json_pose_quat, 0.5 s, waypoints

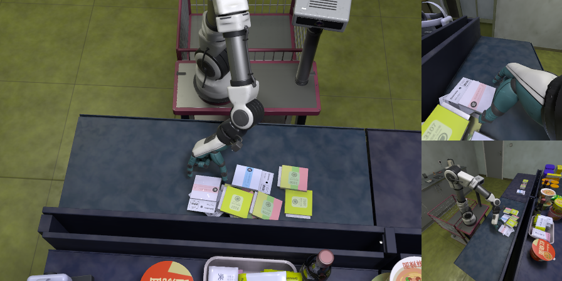R 693 -128 40, 47 4 -88, -18 -98 -13, 60, tips 15 -4 124, 16 98 125, 6 43 74, -10 40 66. Camera 1246 -87 1306, -46 -2 -89, -2 100 -2
{"arm": {"position": [0.693, -0.128, 0.040], "rotation": [0.044, -0.965, 0.102, -0.238], "gripper": 0.060, "thumb": [0.015, -0.004, 0.124], "index": [0.016, 0.098, 0.125], "middle": [0.006, 0.043, 0.074], "ring": [-0.010, 0.040, 0.066]}}

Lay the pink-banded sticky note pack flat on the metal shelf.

{"arm": {"position": [0.703, -0.127, 0.023], "rotation": [0.045, -0.965, 0.098, -0.238], "ring": [-0.010, 0.040, 0.067]}}
